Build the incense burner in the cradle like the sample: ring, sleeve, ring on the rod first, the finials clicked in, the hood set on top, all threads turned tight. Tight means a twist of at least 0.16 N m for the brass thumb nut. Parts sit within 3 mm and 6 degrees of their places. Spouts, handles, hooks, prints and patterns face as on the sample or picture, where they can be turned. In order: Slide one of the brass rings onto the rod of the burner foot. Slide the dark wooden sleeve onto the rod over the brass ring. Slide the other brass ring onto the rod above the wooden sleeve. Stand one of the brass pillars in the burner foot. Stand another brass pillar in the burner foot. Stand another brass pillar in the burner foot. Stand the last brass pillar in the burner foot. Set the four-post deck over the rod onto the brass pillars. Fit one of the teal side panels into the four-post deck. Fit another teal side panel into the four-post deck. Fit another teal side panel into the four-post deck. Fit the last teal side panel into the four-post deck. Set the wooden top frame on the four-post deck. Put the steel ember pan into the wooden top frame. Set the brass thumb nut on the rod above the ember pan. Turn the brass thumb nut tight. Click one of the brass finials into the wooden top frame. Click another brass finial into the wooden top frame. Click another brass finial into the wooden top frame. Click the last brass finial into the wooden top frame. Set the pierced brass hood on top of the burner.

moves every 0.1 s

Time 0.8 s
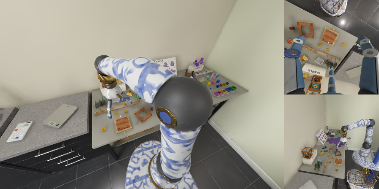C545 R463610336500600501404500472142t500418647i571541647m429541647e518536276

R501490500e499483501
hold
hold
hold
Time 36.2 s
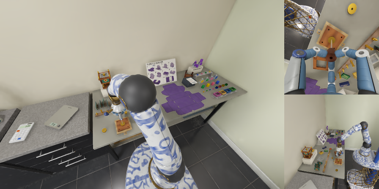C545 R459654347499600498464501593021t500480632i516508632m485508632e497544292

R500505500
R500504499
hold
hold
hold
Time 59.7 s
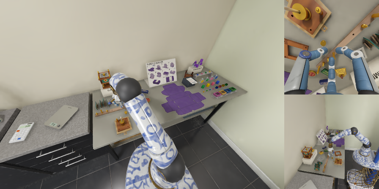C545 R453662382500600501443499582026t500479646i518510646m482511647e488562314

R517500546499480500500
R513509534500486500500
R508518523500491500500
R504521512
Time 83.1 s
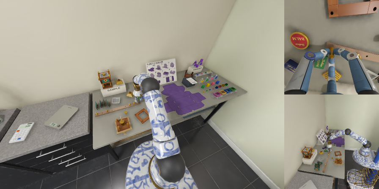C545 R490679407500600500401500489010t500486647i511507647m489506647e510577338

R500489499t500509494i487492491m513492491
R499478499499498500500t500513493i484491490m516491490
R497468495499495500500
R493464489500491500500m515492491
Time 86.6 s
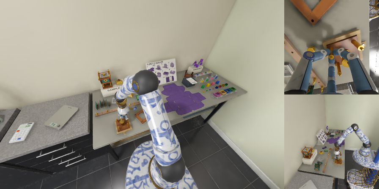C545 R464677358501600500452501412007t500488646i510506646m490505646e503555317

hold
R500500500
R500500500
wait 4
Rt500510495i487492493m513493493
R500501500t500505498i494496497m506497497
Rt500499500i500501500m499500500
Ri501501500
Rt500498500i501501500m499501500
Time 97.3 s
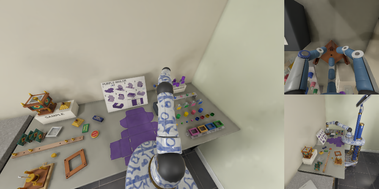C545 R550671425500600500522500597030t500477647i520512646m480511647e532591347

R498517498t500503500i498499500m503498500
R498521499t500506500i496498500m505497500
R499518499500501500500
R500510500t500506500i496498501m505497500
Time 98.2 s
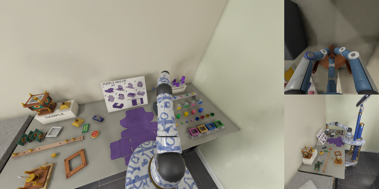C545 R549679424500600499523501597014t500486648i514508647m488508648e531594348

R500499500t500514492i483490489m518489488
R500490500t500518489i478487485m522486484
R500478499t500517490i479488487
R499464498500501500500i481489488
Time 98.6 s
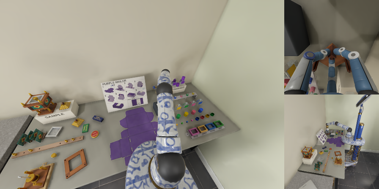C545 R549673424500600499523501597010t500488646i512507646m488507647e531592347

R498452497500502499500
R495446492500505499500
R491445484499508499500
R486448475499513498500
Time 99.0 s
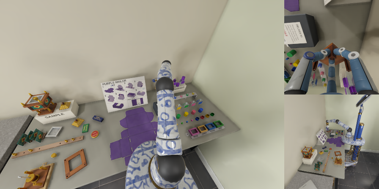C545 R546651419501600499532500595010t500488646i512507646m488507647e529580342

R481454467499517497500
R476464459498519497500
R474473454498520497500
R472481451498520497500
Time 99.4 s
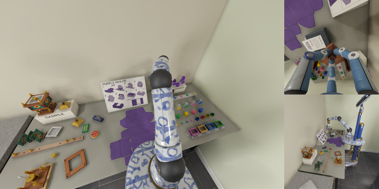C545 R537638402504600498556499583010t500488646i512507646m488507647e519560328

R470486449499517497500e476466456
R470491448499513498500e480469455
R470493448499510498500e488472455
R472494449498508498500t500515492i481490489m522485484
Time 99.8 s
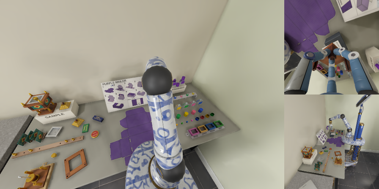C545 R525634381506600497570497571010t500488646i512507646m488507647e512547308

R474495453498506499500
R480496465
R486497476499502500500
R494499489
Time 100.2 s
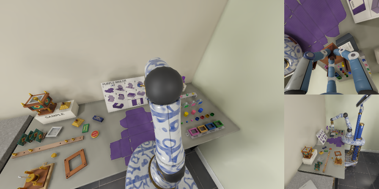C545 R517632368506600497573498568010t500488646i511508646m487507647e513540295

R498500496
hold
Ri483489489m523485483
B499500500
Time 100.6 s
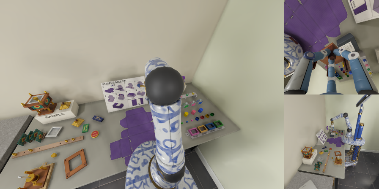C545 R517633368506600496574498568010t500488646i511508645m487507647e513540294

B491500500
R500499500500500499500 B476500500
B460500500
B450500500
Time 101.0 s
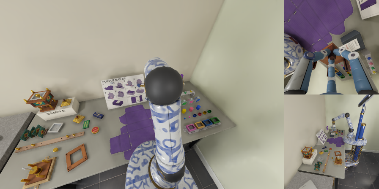C545 R517632368507600496574498568010t500488646i511508645m487507647e513540297

B446500500
Rt499515492m524485482 B449500499
B459500499
B475500500
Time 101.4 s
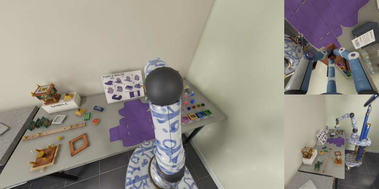C545 R517632368507600496574498568010t500488646i511508645m487507647e513540297

hold
B500503500
B502506500
B500510500
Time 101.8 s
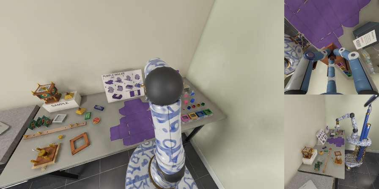C545 R517633368507600496573498568010t500488646i511508645m487507647e514540294

B500514500
Rt499515492i484489490m524485481 B500518500
Rt499515492 B500521500
Rt499515492 B500525500
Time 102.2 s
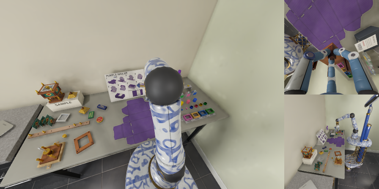C545 R517633368507600496573498568010t500488646i511507646m488507647e514540295

Rt499515492 B500528499
Rt499515492 B500531499
Rt499515492m524485481 B500534500
Rt499515492 B500538500
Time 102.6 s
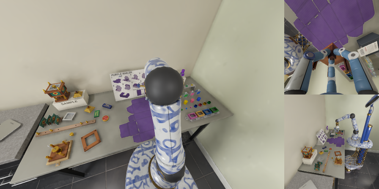C545 R517633368507600496574498568010t500488646i511507646m488507647e515540295

Rt498515492i484490490 B500541500
Rt498515492 B500544500
Rt498515492 B500546500
Rt498515492 B500548500
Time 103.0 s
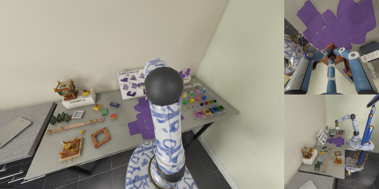C545 R517632368507600496573498568010t500488646i511507646m488507647e516540295

Rt498515492 B500549500
Rt498515492 B500552500
Rt498515492 B500554499
Rt498515492 B500556499
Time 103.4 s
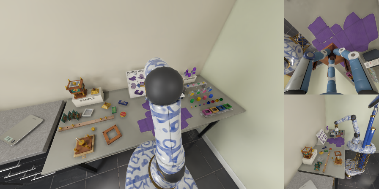C545 R517632368507600496573498568010t500488646i511507646m488507647e516540295

Rt498515492 B501556500
Rt498515492m525485480 B501557500
Rt498514492 B500558500
Rt498514493i485490491 B500559499
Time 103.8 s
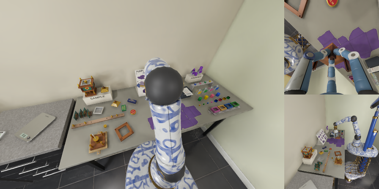C545 R517633368507600496573498568010t500488646i512507646m488507647e516540295

Rt498515492 B500559500
Rt498515492i484491491 B500559500
Rt498515492 B500559500
Rt498515492m524484481 B500558499
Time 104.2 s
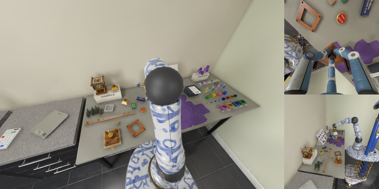C545 R517632368507600496573498568010t500488646i512507646m488507647e516540295

Rt498515492i484491491 B500557499
Rt498515492 B500556500
Rt498515492 B500555500
Rt498515492m524484480 B500553500
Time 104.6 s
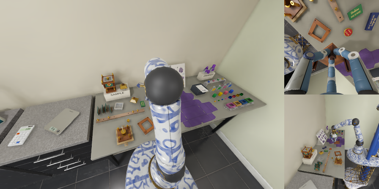C545 R517632368507600496573498568010t500488646i512507646m488507647e516540295

Rt498515492 B500553499
Rt498515492 B501551500
Rt498515492i485491491 B501548500
Rt498515492 B500546500
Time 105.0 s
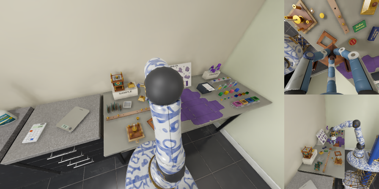C545 R517633368507600496573498568010t500488646i512507646m488507647e516540295

Rt498515492 B500543499
Rt498515492 B500540500
Rt498515492 B500537500
Rt498515492 B500534500
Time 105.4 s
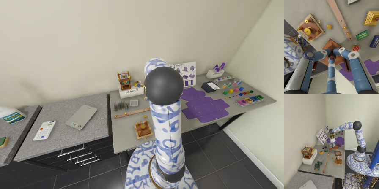C545 R517632368507600496573498568010t500488646i512507646m488507647e515540295

Rt498515492 B500531500
Rt498515492 B500529500
Rt498515492 B500525500
Rt498515492i485492492 B500521499
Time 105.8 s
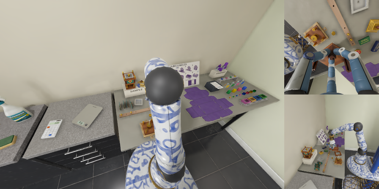C545 R517632368507600496573498568010t500488646i512507646m488507647e515540295

Rt498515492 B500517500
Rt498515492 B500514500
Rt498515492 B500510500
Rt498515492 B500506500
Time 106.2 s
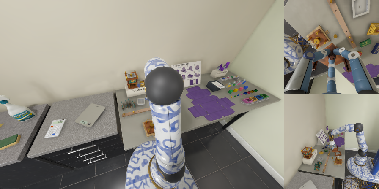C545 R517632368507600496573498568010t500488646i512507646m488507647e514540294

Rt498515492
Rt498515493
Rt498515493
Rt498515492
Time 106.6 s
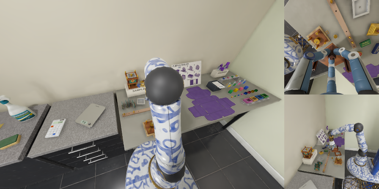C545 R517633368507600496573498568011t500487647i512507646m488507647e513540294

Rt498515492i486492492
Rt498515492
Rt498515492
Rt498515492
Rt498515492
Rt498515492
Rt498515492
R497499496t498515492
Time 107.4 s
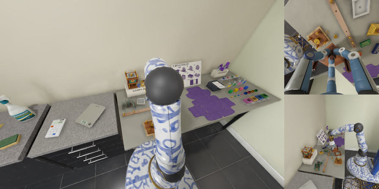C545 R517633368507600496574498568011t500488646i512507646m488507647e513540294

R492499489t498515492
R485499479500502499500t498515492
R478500471499506498500t498515492
R475505468498508497500t498515492m524483480
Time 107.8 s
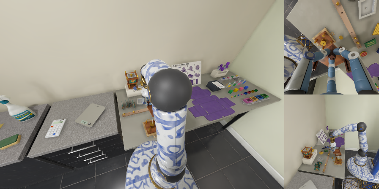C545 R510633358508600495577497564011t500488646i512507646m488507647e515538288

R476513469498509496500t498515492
R482517476498508496500t498515492
R491517487t498515492
R497513496t498515492
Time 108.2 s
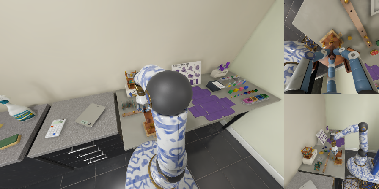C545 R504640350512599493582495557011t500487646i512507646m488506647e514537285

R499507500t498515492
R500503500t498515492
Rt498515492
Rt498515492
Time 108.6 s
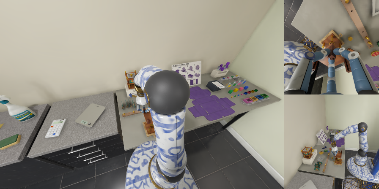C545 R504641350511599492582495557011t500487646i512507646m488506647e513538286

Rt498515492i486493493
Rt498515492
Rt498515492
Rt498515492
Rt498515492
Rt498515492
R502500498501500501500t498515492
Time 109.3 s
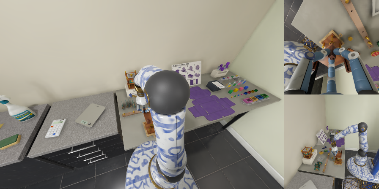C545 R504641350511599492582495557011t500488646i512507646m488506647e513538286

R505501496502499502500t498515492
R508503495502499503500t498515492
R507506496502499502500t498515492
R505505498t498515492
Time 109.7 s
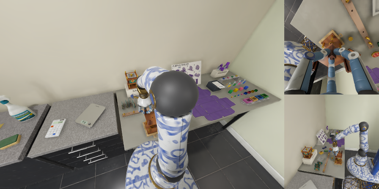C545 R506643348508600495581496558011t500488646i512508646m488506647e516537284

R502502499t498515492
Rt498515492i487492493
Rt498515492
Rt498515492
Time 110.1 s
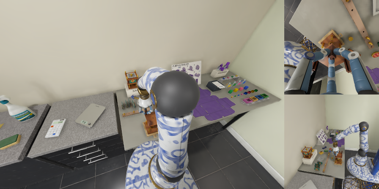C545 R507643348508600496581496558011t500487646i512507646m488506647e517536284

R500501500t498515492
R501503500t498515492
R501505500t498515492
R500505500t498515492
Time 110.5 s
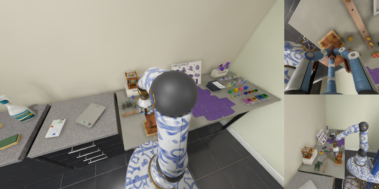C545 R507645348508600496581496558011t500487646i512507646m488506647e516537285

R500504500t498515492
R500502500t498515492
Rt498515492
Rt498515492
Rt498515492
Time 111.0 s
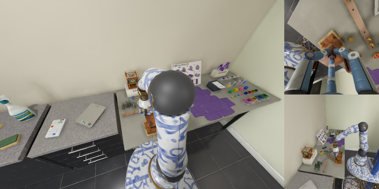C545 R507646348508600496581496558011t500487646i512507646m488506647e515537285

R500503500t498515492
R500512500500500501500t498515492
R500520501t498515492
R499524501500500500500t498515492
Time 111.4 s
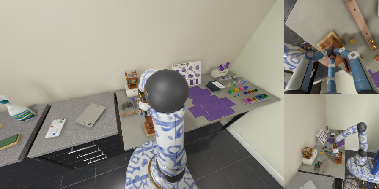C545 R507652348507600496581497558011t500487646i512507646m488506647e513538288

R499523500499500499500t498515492
R499519500499500497500t498515492
R499513500499500497500t498515492
R499506500t498515492
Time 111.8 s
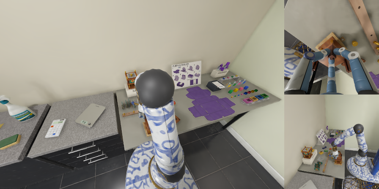C545 R507659348510599494581495558011t500487646i512507646m488507647e508541293

R500501500t498515492
Rt498515492
Rt498515492
R500500500t498515492i487493493
R500502500500500499500t498515492
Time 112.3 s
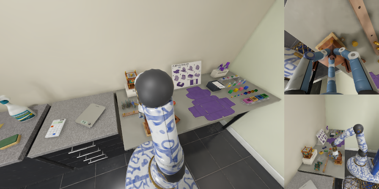C545 R506660348510599494581495558011t500487646i512507646m488507647e507541293

R500504500500500498500t498515492
R500505500t498515492
R500505500t498515492
R500505500t498515492
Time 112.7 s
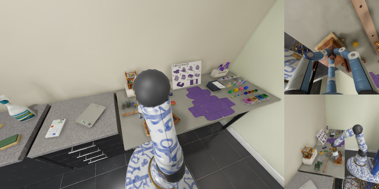C545 R506662348512599494581494558011t500487646i512507646m488507647e506542295

R500505500t498515492
R500499500t498515492
Rt498515492
Rt498515492
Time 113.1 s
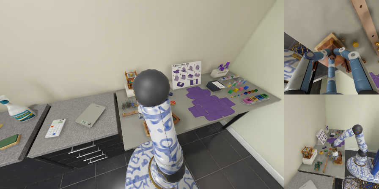C545 R506662348512599494581494558011t500488646i512507646m488506646e506542295

Rt498515492
Rt498515492
Rt498515492
Rt498515492m523484481
R500500500500500500500t499507496i494497497m512491492
R501501500t500499500i500500501m500500501
Ri501500500m499500500
R500501500t500499500i502501500m499501500
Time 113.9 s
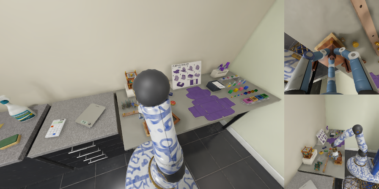C545 R507662349511599495581494558014t500486647i513508647m487507648e506542295

Rt500498500m499501499
Rt500497500i503502500m498501499
Rt500492500i506503500m494504499
R500494500t500494500i504503500
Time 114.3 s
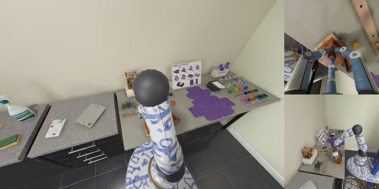C545 R506663348511599494581494558020t500482647i516509646m485509646e506542295

R500485500i503502500m496502500
R498476504t500505500i496498500m503498500
R495471510500501501500t500505500i496498500m503498500
R490478520501502501500t500505500i496498500m504498500
